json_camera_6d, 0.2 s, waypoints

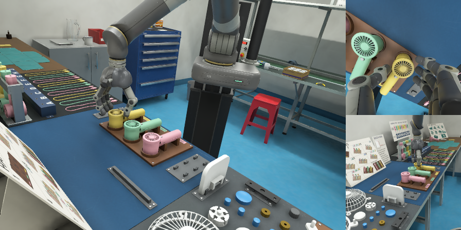R -223 -22 973, -12 89 43, -96 -23 19, 62, tips 0 -44 176, 30 38 178, 0 41 179, -30 39 178. Base. Camera 502, 12 -90 -42
{"arm": {"position": [-0.223, -0.022, 0.973], "rotation": [-0.267, 0.392, -0.880, -0.956, -0.225, 0.190], "gripper": 0.062, "thumb": [0.000, -0.044, 0.176], "index": [0.030, 0.038, 0.178], "middle": [0.000, 0.041, 0.179], "ring": [-0.030, 0.039, 0.178]}, "base": [0.000, 0.000, 0.000]}

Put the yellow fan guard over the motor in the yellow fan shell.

{"arm": {"position": [-0.222, -0.022, 0.973], "rotation": [-0.267, 0.392, -0.880, -0.956, -0.225, 0.190], "gripper": 0.067, "thumb": [0.000, -0.046, 0.176], "index": [0.030, 0.043, 0.178], "middle": [0.000, 0.043, 0.179], "ring": [-0.030, 0.044, 0.178]}, "base": [0.000, 0.000, 0.000]}
